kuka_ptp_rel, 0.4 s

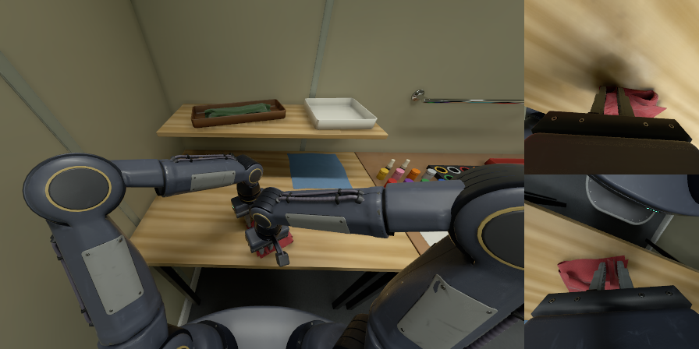R joints -34 20 13 118 -24 56 36, 304 -11 16, 6 3 -100, -43 90 0, 20. L joints -13 32 24 100 -26 68 -106, 397 33 18, -8 -4 -100, 43 -90 0, 20. Torso joints 308. Base. Head 0 42. Camera 56 0 549, 74 0 -67, 0 -100 0

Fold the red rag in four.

R: PTP_REL {A1 0.09, A2 0.08, A3 -0.01, A4 -0.20, A5 0.08, A6 0.15, A7 -0.18}
R: GRIP(14.2)
L: PTP_REL {A1 0.03, A2 0.00, A3 0.01, A4 -0.02, A5 0.06, A6 0.06, A7 -0.03}
L: GRIP(15.5)
